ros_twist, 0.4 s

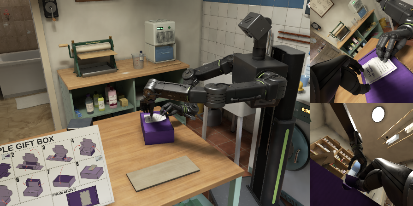R 553 -21 98, 87 35 -34, 34 6 94, 0, tips 12 34 104, 17 42 105, 4 44 105, -10 41 101, -24 40 91. L 629 14 133, 0 0 -100, -17 99 0, 35, tips 13 -16 104, 17 -63 106, 3 -63 105, -11 -64 103, -23 -66 92. Base. Camera 770 1295 765, -12 -91 -41, -99 14 -3

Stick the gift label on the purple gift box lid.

right_twist: {linear: {x: 0.000, y: 0.000, z: 0.000}, angular: {x: 0.00, y: 0.00, z: 0.00}}
right_gripper: {position: 0.000}
right_thumb: {thumb_x: 0.000, thumb_y: 0.000, thumb_z: 0.000}
right_index: {index_x: 0.000, index_y: 0.000, index_z: 0.000}
right_middle: {middle_x: 0.000, middle_y: 0.000, middle_z: 0.000}
right_ring: {ring_x: 0.000, ring_y: 0.000, ring_z: 0.000}
right_little: {little_x: 0.000, little_y: 0.000, little_z: 0.000}
left_twist: {linear: {x: -0.004, y: -0.074, z: -0.082}, angular: {x: 0.00, y: 0.00, z: 0.00}}
left_gripper: {position: 0.035}
left_thumb: {thumb_x: 0.000, thumb_y: 0.000, thumb_z: 0.000}
left_index: {index_x: 0.000, index_y: 0.000, index_z: 0.000}
left_middle: {middle_x: 0.000, middle_y: 0.000, middle_z: 0.000}
left_ring: {ring_x: 0.000, ring_y: 0.000, ring_z: 0.000}
left_little: {little_x: 0.000, little_y: 0.000, little_z: 0.000}
cmd_vel: {linear: {x: 0.000, y: 0.000}, angular: {z: 0.000}}
